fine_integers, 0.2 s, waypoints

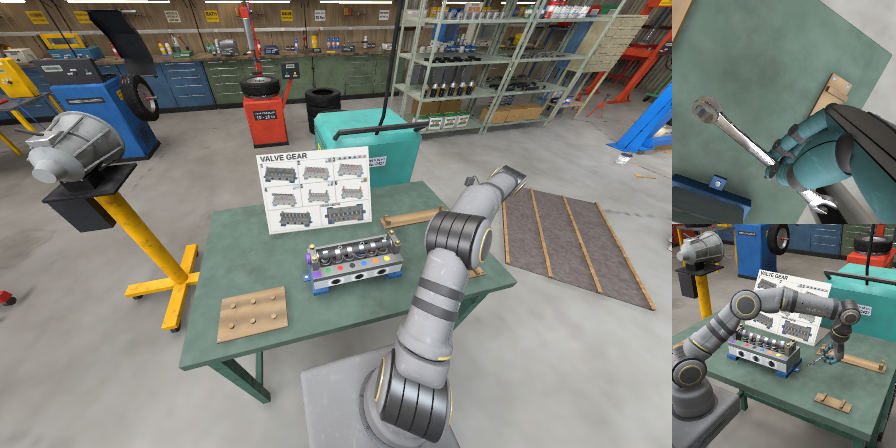R 407 -317 137, 23 75 -62, -25 -58 -78, 0, tips 12 33 105, 19 44 105, 5 46 105. Base. Camera 19 138 652, 70 -18 -70, -24 -97 0
40666,-31679,13691,-22108,4085,-1289,0,1156,3257,10470,1943,4381,10502,463,4579,10544,0,0,0

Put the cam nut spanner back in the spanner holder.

39186,-33076,13045,-23976,350,487,0,1412,4674,9963,1772,3613,10181,443,4059,10310,-1,8,0
